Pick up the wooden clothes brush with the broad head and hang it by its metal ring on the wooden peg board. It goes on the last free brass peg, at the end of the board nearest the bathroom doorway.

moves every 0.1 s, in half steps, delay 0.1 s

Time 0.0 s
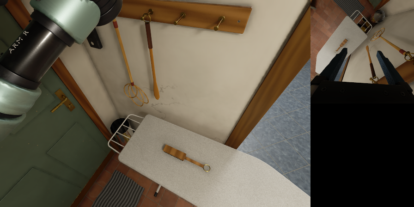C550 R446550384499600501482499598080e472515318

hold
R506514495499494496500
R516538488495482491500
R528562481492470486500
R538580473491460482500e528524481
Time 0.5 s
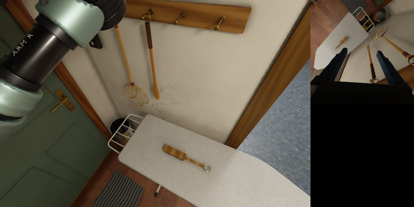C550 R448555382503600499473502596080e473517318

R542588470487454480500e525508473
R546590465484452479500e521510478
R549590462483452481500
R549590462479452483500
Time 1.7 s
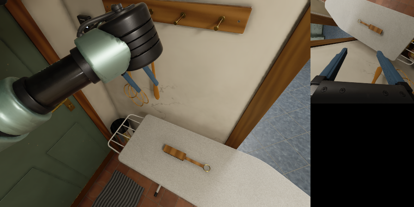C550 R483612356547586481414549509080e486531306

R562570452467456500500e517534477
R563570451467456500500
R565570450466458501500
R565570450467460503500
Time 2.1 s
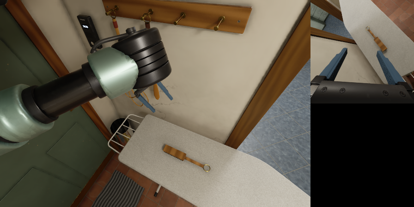C550 R497628345555581477418547468080e490538302

R562570452468462504500
R562570452468464507500
R559574455469466509500
R555578457472468509500e512582447
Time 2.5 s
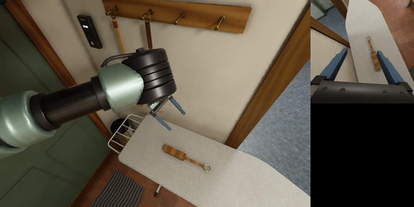C550 R511644335558577473430530436080e492544298

R552582460475470510500e509596440
R548586461476474511500e497582457
R540588469480478510500e486584465
R532588476485482509500e479582473
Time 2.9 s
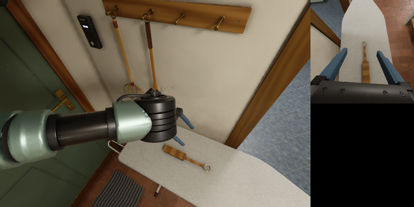C550 R522662326558576470444510418080e492562289

R521576481489486509500e478566484
R514556489493490508500e482544496
R506532495496496505500e488524501
R502512499498498501500
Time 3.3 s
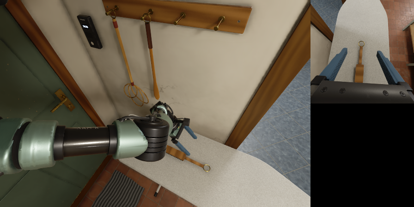C550 R526677322556577469451500413080e488577286

hold
hold
R500500500
R500508500e500506500
R500520500e500520500
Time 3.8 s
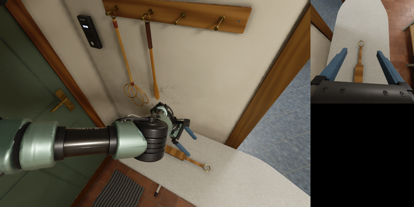C550 R526678322556577469452500412080e487578286

R500532500e502532499
R500542500e500542500
R500552500e497550502
R500554500e495550504
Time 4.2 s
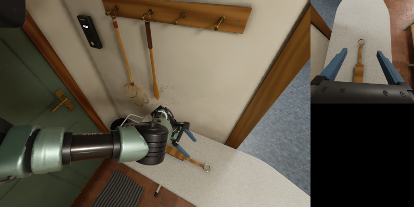C550 R526685322556577469452500412080e487585286

R500546500e498544501
R500540500e500542500
R500540500e502540499
R500544500e500542500
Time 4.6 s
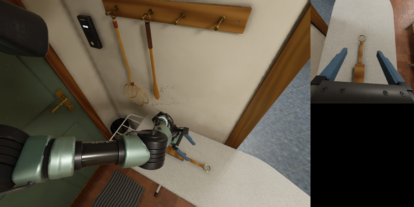C550 R526695322556577469452500412080e487595287

R500542500e502542499
R500542500e500542497
R500542500e499542498
R500540500e500540500
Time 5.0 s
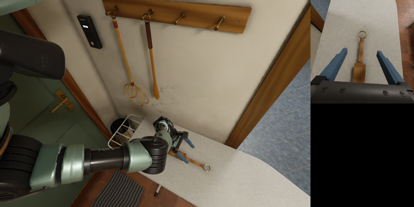C550 R526705322556577469452500412080e487604287

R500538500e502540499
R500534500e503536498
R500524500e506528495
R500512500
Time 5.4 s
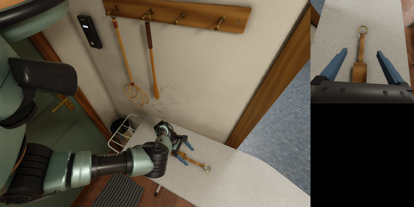C550 R526713322556577469452500412080e487613287

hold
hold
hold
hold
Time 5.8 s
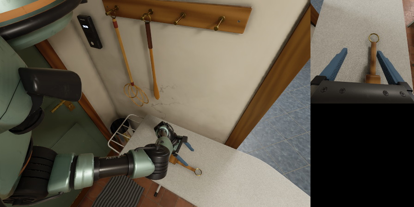C550 R526715322556577469452500413080e487615286

R492500493
R482500486
R471502479501500502500
R464508473501502502500
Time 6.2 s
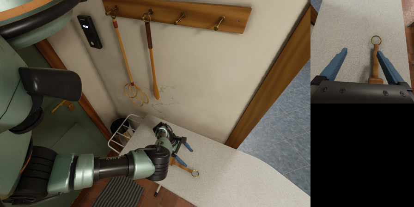C550 R524715321556577469452500412080e488615285

R469524476501502502500e493520478
R475538481e484536482
R484542489e481536492
R494538495e484526505
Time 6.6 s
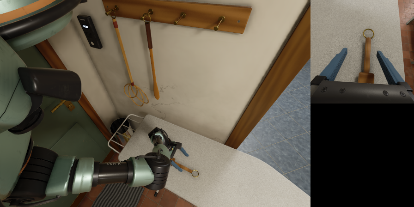C550 R518720316555578469451500413080e486619280

R497528500
R500520500
hold
R500502500
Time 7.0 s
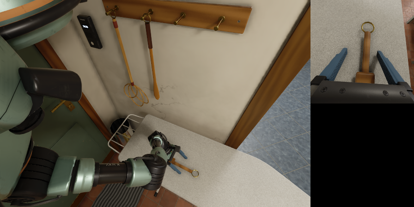C550 R517726315555578469451500413080e484623281

hold
hold
R493500498
R486500495
R485500494501500502500
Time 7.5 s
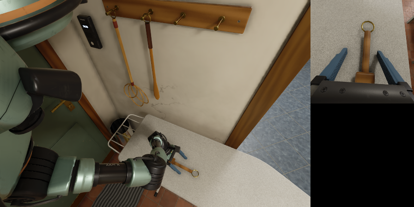C550 R516726315555578469451500413080e483623281

R488500494
hold
hold
hold
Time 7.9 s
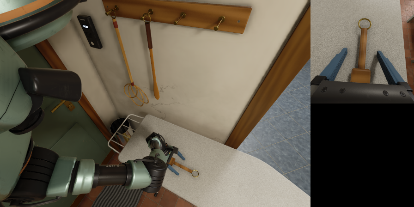C550 R514726314554579470451500413080e484623280

R498500501500500500460
R498500501500500500460
R500500500500500500460
R500500500500500500460
R500500500500500500460
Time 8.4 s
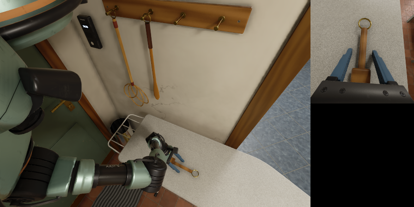C550 R514726314554579470451500413046e484623280

R500500500500500500468
hold
hold
R503488500498498497500
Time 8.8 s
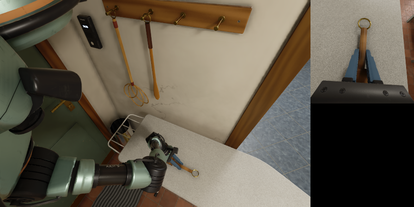C550 R514726314554579470451500413017e484623280

R504466499497492492500
R507440502495484486500
R508418504491478482500
R511406507490476477500
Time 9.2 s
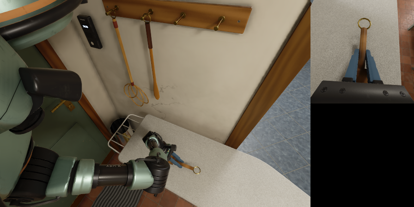C550 R515717314562573472459501409017e486620278

R516404511490476475500e525446506
R518404514492476476500
R521406517493474475500
R521410517495474474500
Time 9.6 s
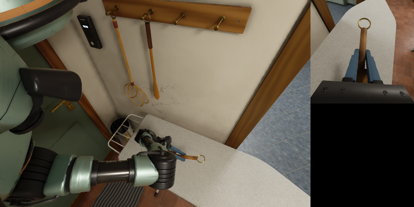C550 R518695317579559482477501403017e492608279

R522412521495474474500
R523414523498474474500
R524416524499476473500
R525416526500476474500e507462489
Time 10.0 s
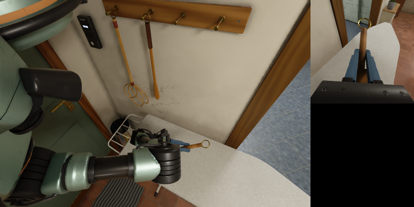C550 R523676322591541498498501400017e495597279

R526418528500474474500e507472469
R526420528502474473500e507478459
R525420529505474474500e504482456
R526420530506474475500e502482450
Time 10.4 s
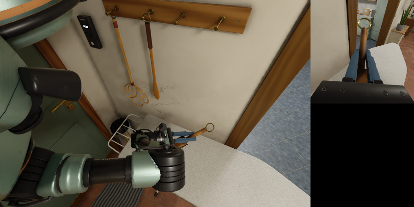C550 R529658328596523517517500401017e496590274

R526422530506474475500e499486450
R524426532508472474500e498488451
R524426532509472475500e495490451
R523424530510474477500e494488449
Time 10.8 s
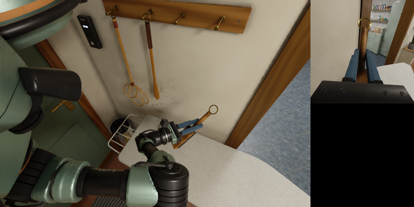C550 R534641335593503536536500407017e496587263

R520426530512474476500e492494451
R520428530512472476500e489500450
R519428528513472477500e488504451
R516428528516474478500e488510459
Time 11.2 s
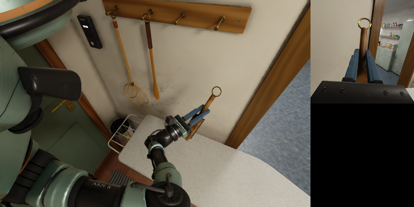C550 R539625341583483553554500416017e495585253

R516430528517474479500e493504478
R517430525517474479500
R514430525517474482500
R510430523518474484500
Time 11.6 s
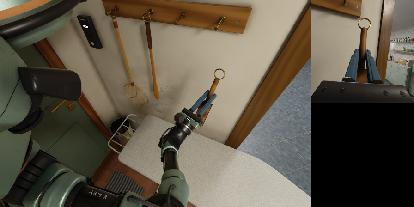C550 R543609347567464565570500428017e493586247

R509428521519474483500
R507432519521474484500
R505434516520476487500e507488522
R503444510517480489500
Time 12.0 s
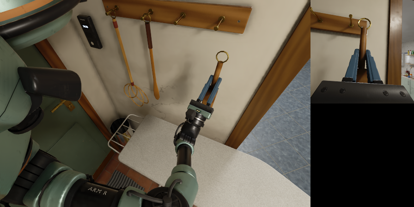C550 R545594352548447570583500443017e494583250

R501458507514484492500
R501474504509490495500
hold
R500498500
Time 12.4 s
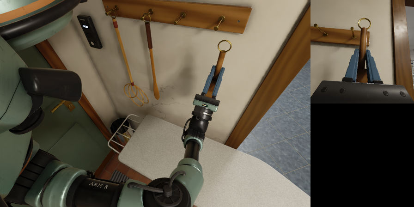C550 R545586353538438569588500452017e495582253

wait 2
R492494506
R485490517
R478484530
R477482538
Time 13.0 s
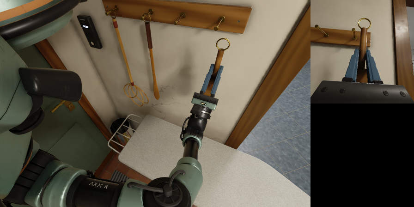C550 R543585355538438569588500452017e495581254

R481482545502502499500
R491486547
R503492543e505500539
R512496539
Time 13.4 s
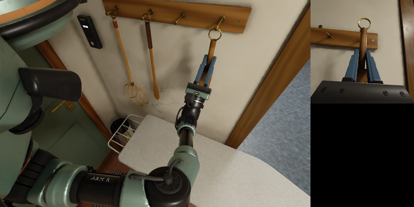C550 R540581364538438568587500451017e496582259

R516498533
R516500531
R516500531
R516498531
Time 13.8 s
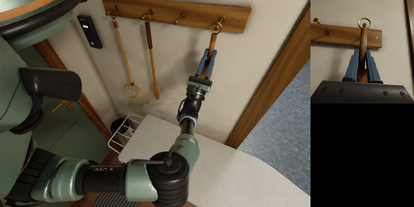C550 R543581372538438568587500452017e497583267

R518500529
R515500526
R512506521
R508512514
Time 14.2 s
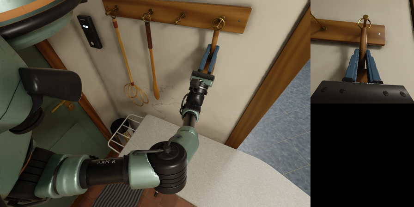C550 R546581379538438568588500452017e497585274

R503514508
R501510502
R500504500
hold
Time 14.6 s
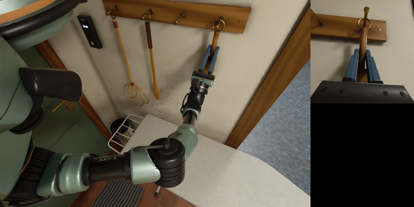C550 R547583381538438568587500451017e496587276

hold
R500500500499500498540
R500500500499500498540
R500500500500500500540
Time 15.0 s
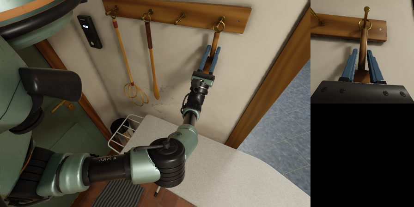C550 R547583381538438569587499451032e496587276

R500500500500500500540
hold
hold
hold
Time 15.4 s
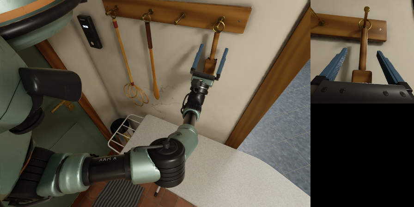C550 R547583381538438569587499451080e496587276

hold
R495502494
R489504483
R483510468
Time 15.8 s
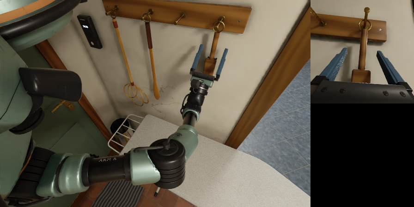C550 R547584380538438569587499451080e497587276

R475516451
R468524442e499498450
R466530440e496500450
R470534445e497506460
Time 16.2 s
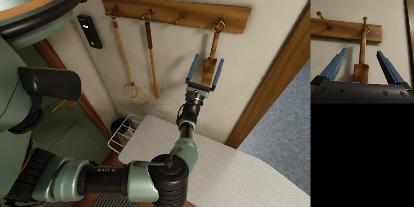C550 R541588369538438569587500451080e497586266

R473534452
R479528463
R485522474
R491514485
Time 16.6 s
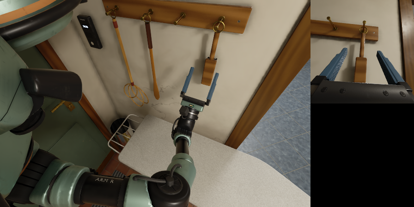C550 R535595359538438569587500451080e496588258

hold
R499502498
hold
hold
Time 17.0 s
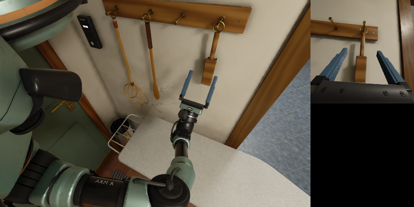C550 R534596358538438569587499451080e495589257

hold
hold
hold
hold
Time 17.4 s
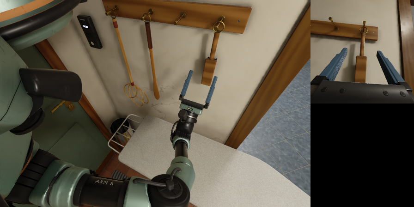C550 R534596358538438569587499451080e495589257

hold
hold
hold
hold
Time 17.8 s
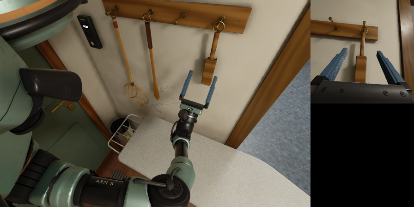C550 R534596358538438569587499451080e495589257

done
